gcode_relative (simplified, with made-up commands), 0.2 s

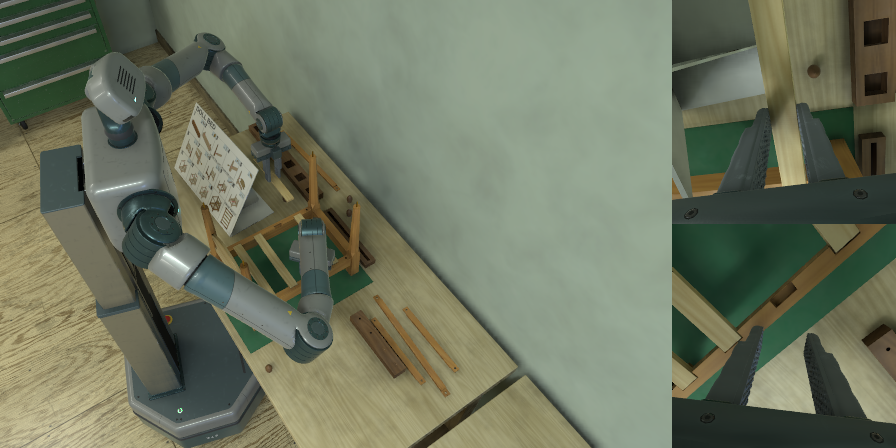R 467 -160 900, -1 -1 -100, 83 -56 -1, 43. L 444 267 941, -3 -2 -100, 96 28 -3, 27. Base. Camera 233 -1068 2448, 19 57 -80, 95 -30 2

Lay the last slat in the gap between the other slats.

T1 G91 G1 X15.0 Y-19.4 Z-1.3 A0.0 B-0.3 C-8.6 S43.0
T2 G91 G1 X3.0 Y-45.6 Z3.3 A-0.2 B-0.6 C0.0 S0.2
